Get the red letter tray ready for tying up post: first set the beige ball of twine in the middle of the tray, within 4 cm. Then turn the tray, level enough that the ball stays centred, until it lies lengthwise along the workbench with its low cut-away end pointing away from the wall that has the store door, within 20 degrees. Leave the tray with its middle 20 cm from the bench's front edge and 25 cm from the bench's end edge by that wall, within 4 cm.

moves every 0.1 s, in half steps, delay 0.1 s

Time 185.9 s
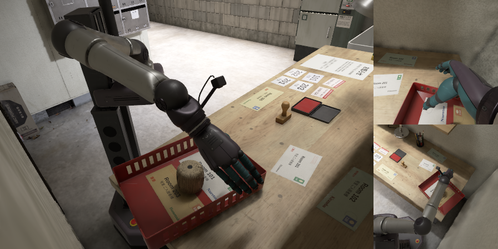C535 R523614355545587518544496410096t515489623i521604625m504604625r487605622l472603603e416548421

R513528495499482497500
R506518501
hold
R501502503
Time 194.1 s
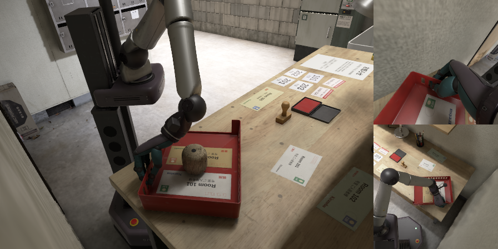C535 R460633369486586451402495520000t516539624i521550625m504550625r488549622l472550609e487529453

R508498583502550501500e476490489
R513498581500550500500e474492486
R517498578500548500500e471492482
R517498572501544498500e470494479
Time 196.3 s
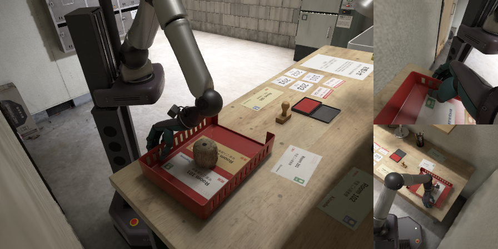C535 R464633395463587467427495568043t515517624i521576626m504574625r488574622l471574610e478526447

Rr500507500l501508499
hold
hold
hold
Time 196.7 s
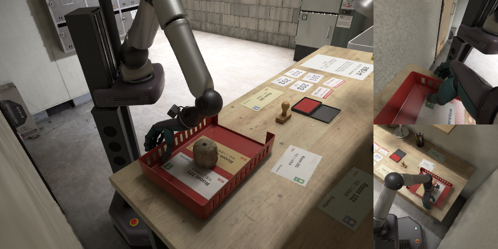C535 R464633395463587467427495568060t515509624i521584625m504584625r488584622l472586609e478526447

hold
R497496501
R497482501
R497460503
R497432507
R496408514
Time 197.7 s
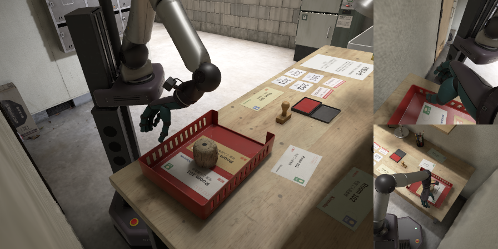C535 R463613398463587466427495568060t515509624i521584625m504584625r488584622l472586609e471517456

R485414551
R488436545
R491460529
R494480517
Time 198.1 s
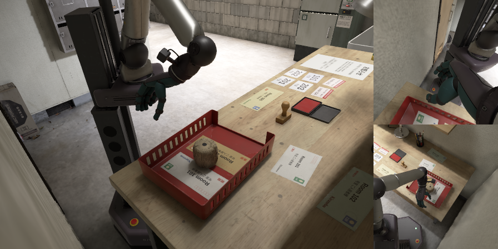C535 R461600406463587466427495568060t515509624i521584625m504584625r488584622l472586609e464509466

hold
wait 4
R498500499
R496500498
hold
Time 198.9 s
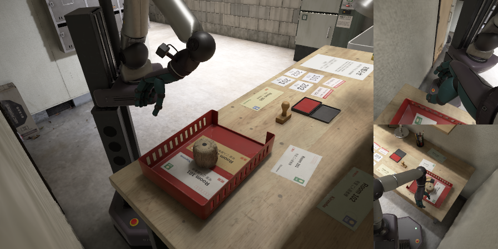C535 R461598407463587467427495568060t515509624i521584625m504584625r488584622l472586609e463508468

hold
hold
hold
hold
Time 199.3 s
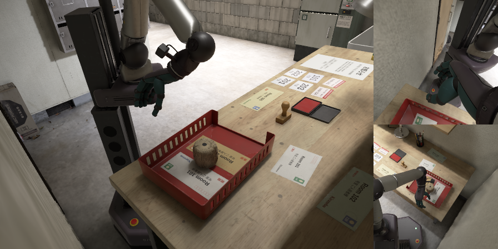C535 R461598407463587467427495568060t515509624i521584625m504584625r488584622l472586609e463508468

hold
hold
hold
hold
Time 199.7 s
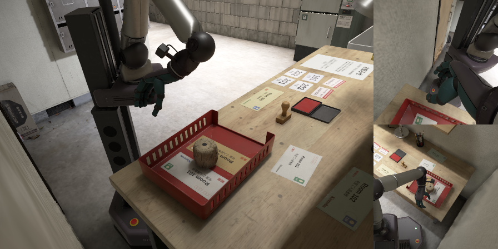C535 R461598407463587467427495568060t515509624i521584625m504584625r488584622l472586609e463508468

done
